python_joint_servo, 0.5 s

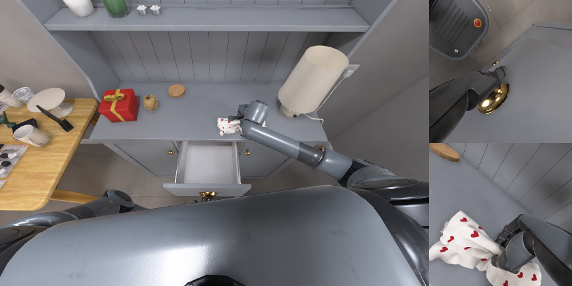R joints 14 49 -45 114 9 -69 67, 532 -200 914, 1 0 -100, 99 -15 1, 21, tips 17 26 124, 25 61 125, 6 67 124, -14 63 121. L joints 24 18 -128 82 -36 -88 -44, 238 23 751, 99 -14 1, -1 0 100, 0, tips 67 -95 79, 27 -81 105, 6 -85 111, -16 -79 106. Torso joints 768. Base. Camera 114 -8 1504, 47 -6 -88, -13 -99 0
right.servo_j([0.237, 0.850, -0.780, 1.998, 0.160, -1.205, 1.173])
right.gripper.move(0.021)
right.move_thumb(0.017, 0.026, 0.124)
right.move_index(0.025, 0.061, 0.125)
right.move_middle(0.006, 0.067, 0.124)
right.move_ring(-0.014, 0.063, 0.121)
left.servo_j([0.413, 0.315, -2.226, 1.432, -0.626, -1.541, -0.771])
left.gripper.move(0.000)
left.move_thumb(0.067, -0.095, 0.079)
left.move_index(0.027, -0.081, 0.105)
left.move_middle(0.006, -0.085, 0.111)
left.move_ring(-0.016, -0.079, 0.106)
torso.move(0.768)
base.move(0.000, 0.000, 0.000)

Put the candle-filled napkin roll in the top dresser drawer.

right.servo_j([0.249, 0.873, -0.742, 2.068, 0.206, -1.272, 1.156])
right.gripper.move(0.004)
right.move_thumb(0.018, 0.043, 0.120)
right.move_index(0.024, 0.052, 0.122)
right.move_middle(0.006, 0.063, 0.123)
right.move_ring(-0.014, 0.061, 0.121)
left.servo_j([0.413, 0.316, -2.226, 1.433, -0.626, -1.541, -0.771])
left.move_index(0.027, -0.080, 0.105)
